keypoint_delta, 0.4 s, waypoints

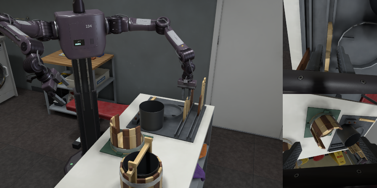R -380 560 1133, 43 83 37, -2 -39 92, 110. L 277 774 1480, 0 100 0, -93 0 38, 27. Base. Camera 1778, -1 45 89, 100 1 0

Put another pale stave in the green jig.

R499502495500501499501501499 L498506491500500501500500501
